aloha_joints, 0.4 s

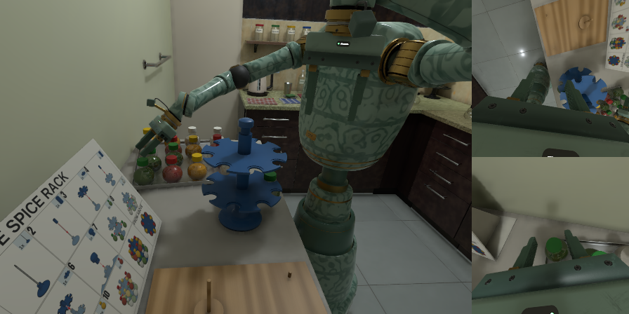R joints 72 12 -82 49 49 -45 -121, 731 -102 137, 75 12 -65, 17 -99 1, 55. L joints 112 68 -86 98 156 -142 -45, 422 403 391, 1 -1 -100, 75 -66 1, 60. Torso joints 418. Base. Camera 738 778 510, -33 -84 -42, -94 34 4
[1.962, 1.195, -1.498, 1.715, 2.715, -2.471, -0.779, 0.55, 1.261, 0.201, -1.427, 0.849, 0.847, -0.785, -2.112, 0.50, 0.418, 0.000, 0.000, 0.000]

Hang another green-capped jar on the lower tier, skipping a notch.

[1.963, 1.195, -1.499, 1.715, 2.715, -2.471, -0.778, 0.55, 1.220, 0.137, -1.445, 0.695, 0.819, -0.660, -2.175, 0.50, 0.418, 0.000, 0.000, 0.000]
